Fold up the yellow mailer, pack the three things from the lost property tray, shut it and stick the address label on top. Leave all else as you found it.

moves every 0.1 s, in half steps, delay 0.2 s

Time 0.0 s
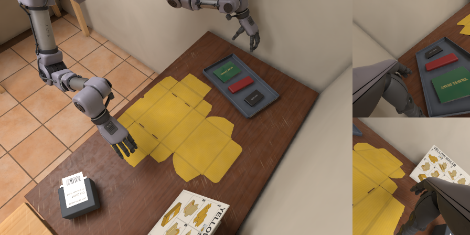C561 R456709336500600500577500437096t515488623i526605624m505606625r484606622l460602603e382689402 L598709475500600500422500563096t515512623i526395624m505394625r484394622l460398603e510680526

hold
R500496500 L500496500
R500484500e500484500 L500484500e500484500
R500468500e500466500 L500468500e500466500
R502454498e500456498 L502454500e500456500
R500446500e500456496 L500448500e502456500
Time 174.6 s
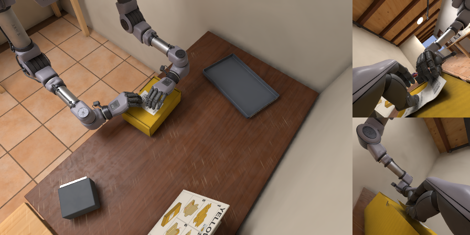C561 R466719391575551541545414525000t515540623i521551625m505552625r489551621l472549609e363686409 L482718383459570442540571558025t515472624i522431625m505431625r487430621l467430609e457681476

Lt498515503
Lt498518504
R498500500 Lt498521504
Lt497523504
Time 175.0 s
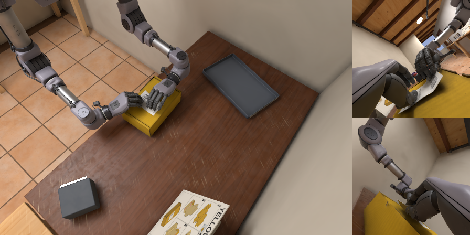C561 R466719391575551541545414525000t515540624i521551625m505552625r489551621l472549609e363686409 L483720384459571442541571558017t517463621i522431625m505431625r487430621l467430609e458681476

Lt497526504
R496500500 Lt497528504
Lt496530504
Lt496531503
Lt495533502
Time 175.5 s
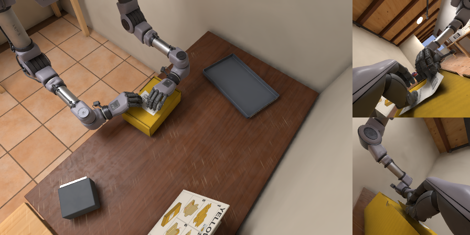C561 R466719391575551541545414525000t515540624i521551625m505552625r489551622l472549609e363686409 L483720383459571442541571558019t517465622i522431625m505431625r487430621l467430609e458681475

Lt495535502
R496500500 Lt495536501
Rt501505498i500495498 L496520504t494538501
Rt499500500i500499500m500499500r500499500 Lt494539501
Rt500499500i500501500m500501500r500501500l500501500 Lt494540500
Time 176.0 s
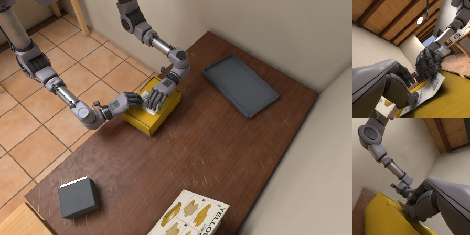C561 R466719391575551541545414525000t515540624i521552625m505552625r489551622l472549609e363686409 L483719383459570442541571557021t517467623i522431625m505431625r487430621l467430609e458681475

Rt500499500 Lt493541500
Rt500499500i500501500m500502500r500502500l500502500
Rt500498500i500501500m500502500r500502500l500502500
Rt500495500i501505500m500506500r499506500l499505500 Lt492539499
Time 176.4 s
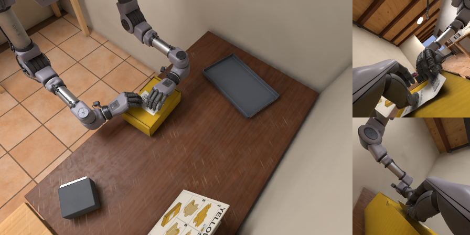C561 R466719391575551541545414525000t515539624i521553626m505552625r489551621l472549609e363686409 L482719383459570442540571557023t517469623i522431625m505431625r487430621l467430609e458681475

Rt500491500i501508499m500508500r499509500l498508500 Lt492538499
Rt499491500i501507500r499508500l498512501 Lt492537499
Rt499491500l498508500
Rt498493500l499505500 Lt493536500
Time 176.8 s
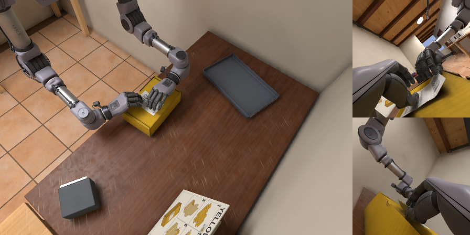C561 R466719391575551541545414525007t516535624i521557625m505558625r488557621l471554609e363686409 L482719383459570442540571558023t517469623i522431625m505431625r487430621l467430609e457681475

Rt498493501 Lt493536501
R492500498t498493501 Lt493535501
R486500499t497493502 Lt493534501
R478500499 Lt493533501
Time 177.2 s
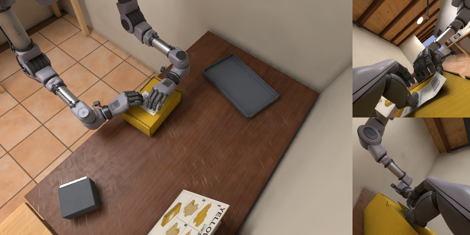C561 R466719391576551541545414525015t516532623i522562626m505561626r488561621l469562609e363686410 L482719383459570442540571558022t517469622i522431625m505431625r487430621l467430609e457681475

R470498498
R460498496 Lt493533501
R454500495
R459494488498500508500t501496501
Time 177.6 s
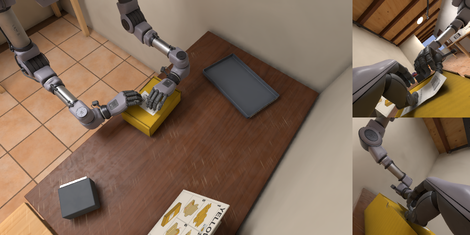C561 R464718391576551541545414525017t513529624i522562626m505561626r488561621l469562609e360686410 L483719383459570442540571558021t516468622i522431625m505431625r487430621l467430609e458681475

R462480468491498520500t501497501
R483474453485496525500t501499500
R511482449482496529500t501503500
R530496458487498523500t501506499 Lt495532502
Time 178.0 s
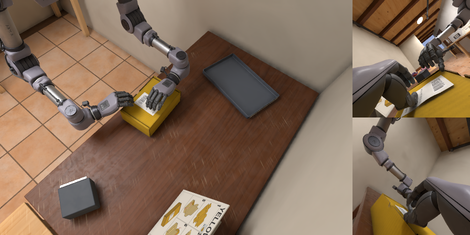C561 R455717387571558540551418528021t514525625i522562626m505561626r488561621l469562609e351684407 L482719383459570442541571558022t515468621i522431625m505431625r487430621l467430609e458681475

R532512472t501506499 Lt496532502
R521522485
R510522493500500500500
R504518498t500501500 L494516508
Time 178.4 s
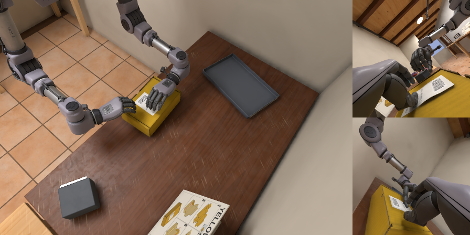C561 R459716377561572535562430536017t515530625i522562626m505561626r488561621l469562609e358685402 L483719383459570442541571558022t516468621i522431625m505431625r487430621l467430609e458681475

R500516500 L491510512t496532503
R498512502 L485508521
L476510537t498529502
L467514546502500500500t501526501
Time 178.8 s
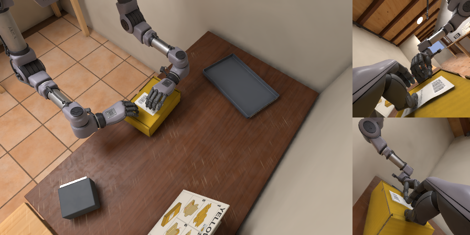C561 R461720376561571535562430536012t516535624i522562626m505561626r488561621l469562609e361685401 L482718383460570442541571557025t514471622i522431625m505431625r487430621l467430609e457681476

Rt498494502 L459516546t503525501
L456518540t505524501
Rt498493502 L454518533t506523501
Rt498492502 L461518522t508522502
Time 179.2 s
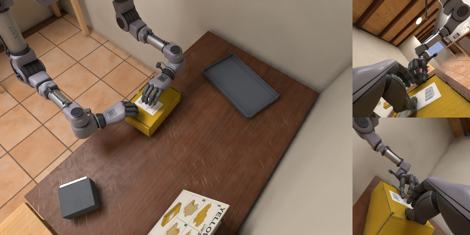C561 R461720376560571535562430536010t516536623i522562626m505561626r488561621l469562609e361685401 L477718390461571441541571557030t510476623i522431625m505431625r487430621l467430609e450684483

Rt498491502 L469516508t507521502
Rt499490502 L484516493t508520502
L501518482
Rt499489502 L518518471t505518502
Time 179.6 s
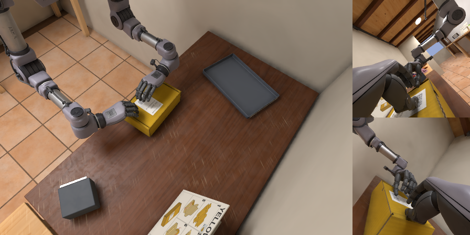C561 R461720376560571535562430536011t515536624i522562626m505561626r488561621l469562609e361685401 L470718393461571441541571557031t513477623i522431625m505431625r487430621l467430609e443685486

L534516464
Rt499488502 L544514460t497519502
Rt500487502 L550512463t494521502
Rt500486502 L550512469t491522502
